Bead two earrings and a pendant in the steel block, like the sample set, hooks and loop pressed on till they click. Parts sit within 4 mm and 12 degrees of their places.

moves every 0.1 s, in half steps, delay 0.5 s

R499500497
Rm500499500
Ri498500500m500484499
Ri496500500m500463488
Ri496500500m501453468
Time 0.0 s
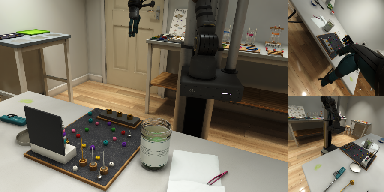C523 R490540526500600500484500401080t513490603i518589604m503590605e568493567

Ri497500500m502464463
Rm501484473
Rm501496488
Rm500498494
Rm500500496
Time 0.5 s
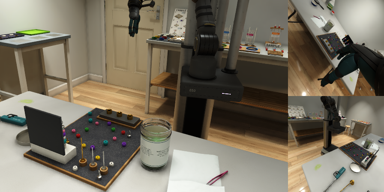C523 R490540526500600500484500401068t513490603i514589604m504553593e568493567

R501494498m500500497
R501480498e500482500
R501462498e500464500
R499446497e500450500
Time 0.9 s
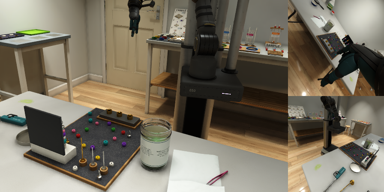C523 R490540526500600500484500401060t513489603i513589604m505537566e568493567

R499440497e501448498
R499442497e501448498
R499450497e500448500
R501464498e499450502
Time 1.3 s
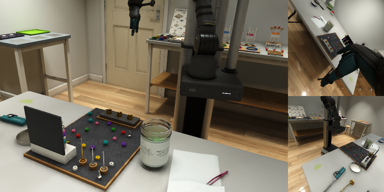C523 R490537527500600500484500401061t513489603i513589604m505537563e568491567

R501480498
hold
hold
hold
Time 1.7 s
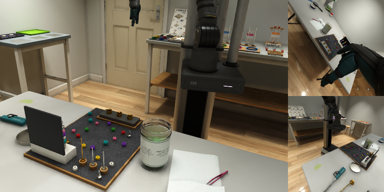C523 R490527527500600500484500401061t513489603i513589604m505537563e568481567

B503495495
B509485483
B516471468
B523459455
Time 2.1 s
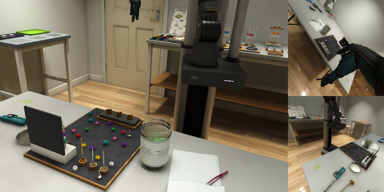C523 R490524527500600500484500401061t513489603i513589604m505537563e568477567

R493502497 B527452447
B528449443
B526451446
B523458453
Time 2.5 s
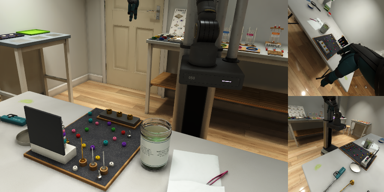C523 R483524528500600500480500402061t513489603i513589604m505537563e562477565

B518468464
B510481479
hold
hold
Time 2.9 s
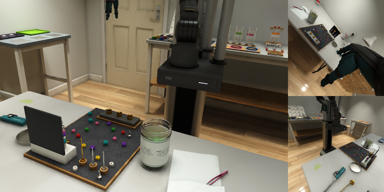C523 R457524536500600500464500407061t513489603i513589604m505537563e542478560

hold
hold
hold
hold
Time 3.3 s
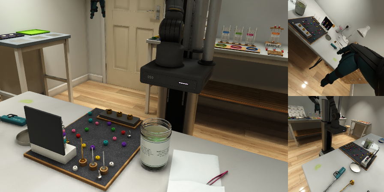C523 R446525542500600500458500409061t513489603i513589604m505537563e532478559

hold
hold
R498496493502500501500
R495490485505502504500
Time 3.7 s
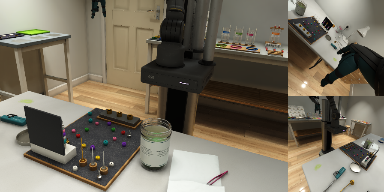C523 R447524542500600500458500409061t513489603i513589604m505537563e533478559

R491482473509502505500
R490476460512504509500
R487472446513504510500
R486472430516506513500
R483474416518506514500e506480446
R482484403519506512500e503480437
R483498390520504510500e495480429
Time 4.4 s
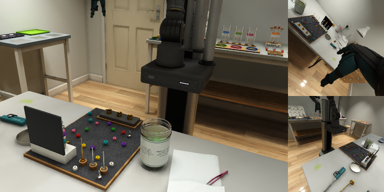C523 R446522539498600503457502410061t513489603i513589604m505537563e533476557

R484516380521502508500e491484430
R487534373519502507500e484488430
R489554367516500504500e477492431
R496574366511498500500e470496435
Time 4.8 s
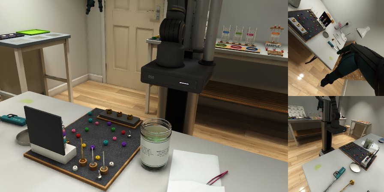C523 R443517527490599514454508412061t513489603i513589604m505537563e535473548

R505590367506496496500e462500438
R515600373503496493500
R525606379498496489500
R533604386495496485500e452510462
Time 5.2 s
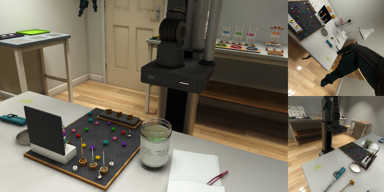C523 R440520507486596526451516414061t513489603i513589604m505537563e532470535

R541598396491498484500e453510471
R544586408488498482500e453512482
R550572416485498483500e459510489
R547558428484500485500e464510493
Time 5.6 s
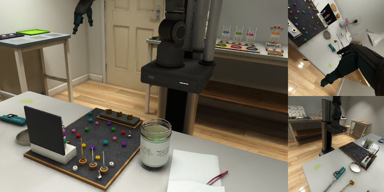C523 R441536484489595530453522414061t513489603i513589604m505537563e525471525

R543544439486500486500e469510497
R536532452487500489500e475508499
R526522465491500490500e480506501
R517512479e489504502
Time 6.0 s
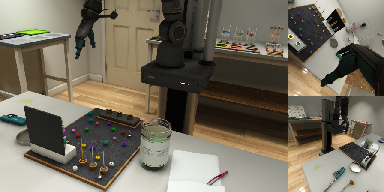C523 R449553466498597525457522413061t513489603i513589604m505537563e516473520

R508506490497500497500
hold
hold
hold
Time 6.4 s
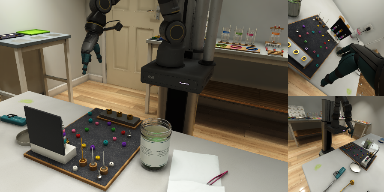C523 R456561455505598518458518411061t513489603i513589604m505537563e512474520

R502506477497502501500t500505501i500496501
R507514453495504502500t500509500i500491499
R511528421492506503500t500511496i500488494
R513536400489506506500t500513489i500486487
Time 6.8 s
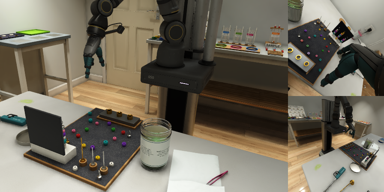C523 R458562453507598516459518411061t513489603i513589604m505537563e511475520

R518542382489508506500t500512487i500489488
R518542376486508508500t500511490i500490492
R519544374486508508500t501511495i501490498
R519544374486508508500t501510498i501489500
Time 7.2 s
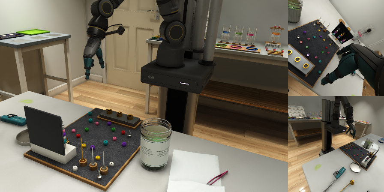C523 R459564448507599514457516411050t513496604i513581604m505537563e508476517

R519544374486510509500t501512499i501488500
R519544374486510509500i501495500
R519544374486510509500i501495500
R519544374486508509500t500504500
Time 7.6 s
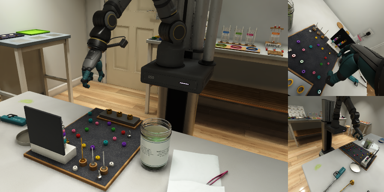C523 R462571428504600507453508412027t513511591i513566591m505537563e505482504

R518542376487508510500t499495500i500496499
R517542384488508508500t500503498i501491496m500500498
R514540413491506507500t501501500i499500500m500500499
R509536443492504505500i500502501m500500501
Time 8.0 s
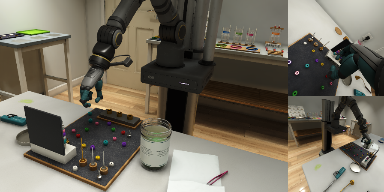C523 R465579406500600499448499415009t514524590i515555592m505537563e508493487

R504524474t501500500i500501501m500500501
Rt500500501i500502501
hold
hold
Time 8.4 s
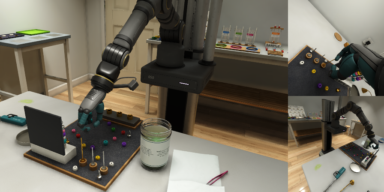C523 R468587384495600493444491418005t514525590i516548590m505537562e513508473

hold
hold
hold
R497498501
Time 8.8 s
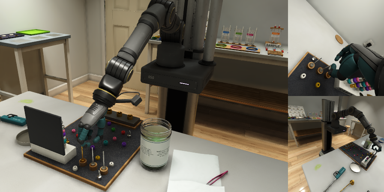C523 R469591379493599490443488419005t515526590i515551591m505536562e515513470

hold
R497498501
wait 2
R499510502
R499522504
R499530504
R499528502
R499524502
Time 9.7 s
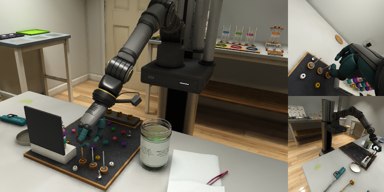C523 R469591379493599490443487419006t515526591i515552592m505536562e515513470

R499520502
R499512502
R500506500
hold
